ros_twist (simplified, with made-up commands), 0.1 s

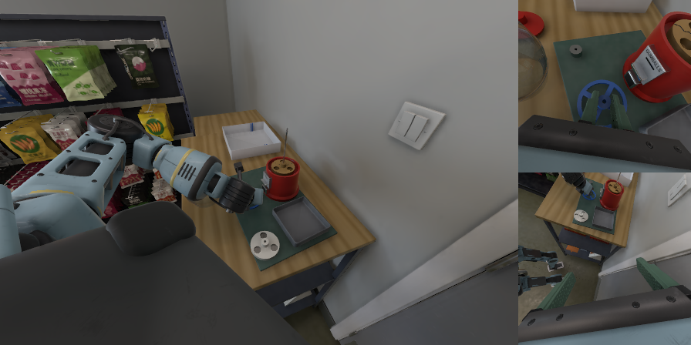R 310 -193 1215, 38 50 -78, 92 -11 38, 110. L 467 351 900, 57 36 -74, 54 -84 1, 21. Base. Head 39 40. Camera 158 54 1368, 60 48 -64, 63 -78 0

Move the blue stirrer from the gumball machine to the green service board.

right_twist: {linear: {x: 0.000, y: 0.000, z: 0.000}, angular: {x: 0.00, y: 0.00, z: 0.00}}
right_gripper: {position: 0.110}
left_twist: {linear: {x: 0.004, y: -0.002, z: -0.084}, angular: {x: 0.00, y: 0.00, z: 0.00}}
left_gripper: {position: 0.000}
cmd_vel: {linear: {x: 0.000, y: 0.000}, angular: {z: 0.00}}
head: {pan: 0.00, tilt: 0.00}
